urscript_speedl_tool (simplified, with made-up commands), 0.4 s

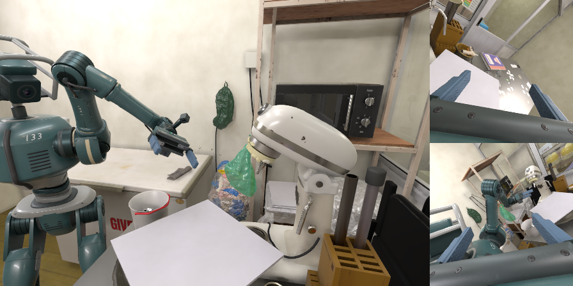R -676 23 457, 88 7 47, 41 39 -83, 110. L -106 211 556, 38 20 -90, -75 -51 -43, 110. Camera 523, 0 29 96, 100 1 0

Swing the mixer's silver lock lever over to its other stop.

right: speedl(in_tool([0.000, 0.000, 0.000, 0.00, 0.00, 0.00]), a=5)
right: rq_move(0)
left: speedl(in_tool([0.070, -0.098, 0.143, 0.34, 0.61, -0.76]), a=5)
left: rq_move(0)
